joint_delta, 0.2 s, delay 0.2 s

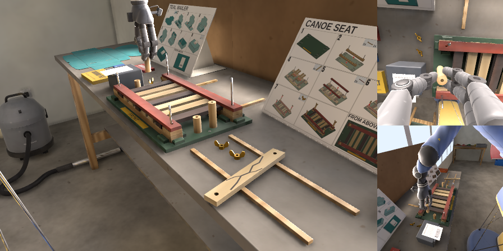R joints 129 -4 -126 96 -47 34 -79, 708 186 967, -1 0 -100, 0 -100 0, 7, tips 0 -16 176, 15 14 178, -15 14 178. Torso joints 593. Base. Camera 256 -957 1244, 42 80 -43, 86 -50 -8

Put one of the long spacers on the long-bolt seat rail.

R535508511484482549480493t500517492i500485494m500486495 B500500500
